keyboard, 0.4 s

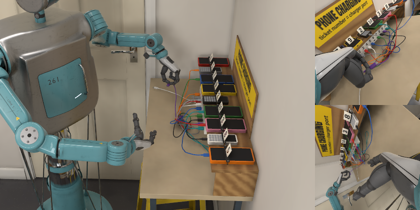R -45 871 1152, 7 -21 98, 58 80 13, 96, tips 15 -12 123, 21 106 124, 4 106 125. L 65 939 1562, -7 98 -18, -93 0 37, 0, tips 17 -38 106, 19 -52 108, 6 -45 62. Base. Camera 1072, 0 56 83, 100 0 0

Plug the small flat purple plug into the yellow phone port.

L> d17 r15 s13 k1 q27
